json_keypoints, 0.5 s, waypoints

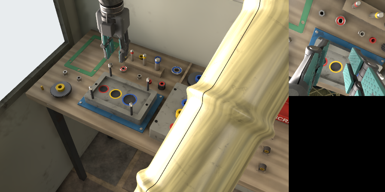R 731 -84 138, -2 0 -100, -13 -99 1, 36. Camera 116 -295 707, 62 12 -77, 20 -98 0
{"arm": {"points": [733.0, -83.0, 258.3, 734.5, -55.7, 138.1, 727.2, -111.4, 138.5]}}

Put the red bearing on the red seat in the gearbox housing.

{"arm": {"points": [776.1, -80.7, 199.4, 778.1, -53.8, 79.2, 770.7, -109.4, 79.7]}}
